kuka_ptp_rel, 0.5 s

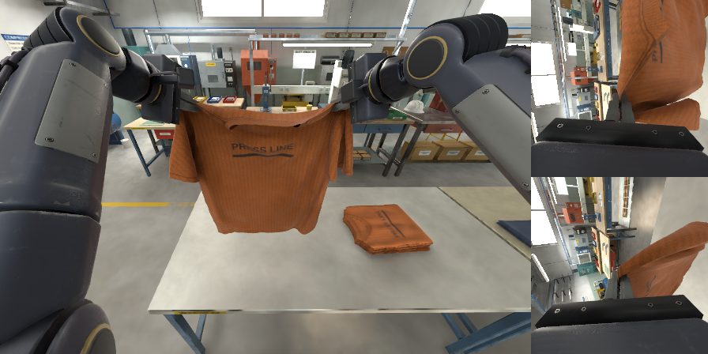R joints 28 3 61 67 -31 60 -82, 507 -171 1505, 86 22 -46, -44 -12 -89, 3. L joints -91 31 -114 67 43 63 -122, 507 173 1503, 86 -22 -46, -45 12 -89, 3. Torso joints 579. Base. Head 0 35. Camera 54 0 1611, 82 0 -57, 0 -100 0

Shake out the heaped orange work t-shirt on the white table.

R: PTP_REL {A1 0.44, A2 -0.87, A3 -0.31, A4 0.42, A5 1.15, A6 -0.24, A7 -0.39}
R: GRIP(0.0)
L: PTP_REL {A1 -0.84, A2 0.23, A3 -1.24, A4 0.30, A5 0.38, A6 0.39, A7 -0.25}
L: GRIP(0.0)
SET_torso({t1 0.8})
SET_base({forward 0.1, left 0.0, turn_left 0.02})
